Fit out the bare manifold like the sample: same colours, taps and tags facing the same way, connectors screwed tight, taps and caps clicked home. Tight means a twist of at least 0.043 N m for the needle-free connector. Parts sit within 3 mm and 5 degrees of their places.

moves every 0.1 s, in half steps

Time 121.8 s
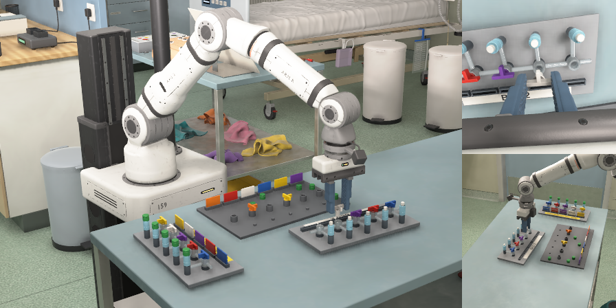C520 R559671629500600501412500453029e493577686

hold
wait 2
R500500500
hold
R500502500
R502508501500502500500
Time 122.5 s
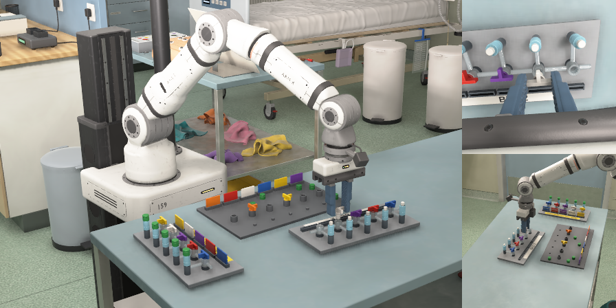C520 R559672628500600500413500451029e494578685

R501512503
R499512502
R500508500
R500504500
hold
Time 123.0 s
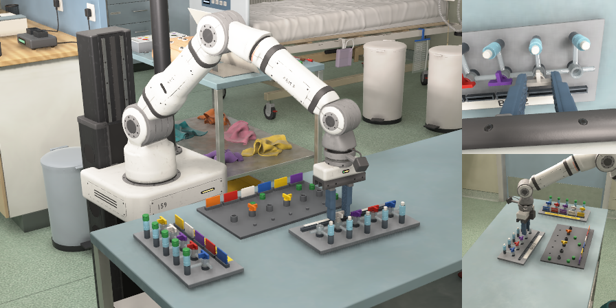C520 R559674628500600501412500452029e494579685

hold
hold
R500506500
R500512500
R500516500
R500514500
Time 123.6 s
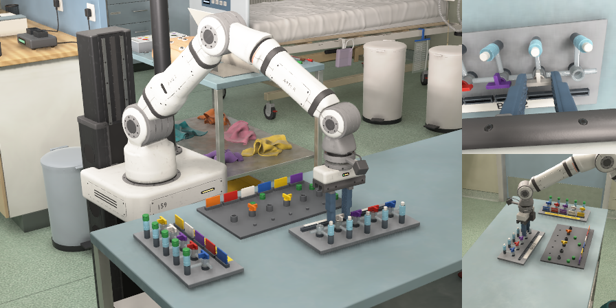C520 R559676628500600500412500452029e495579684

R500514500
R500516500
R500516500
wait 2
R500508500
R498500499499500502510
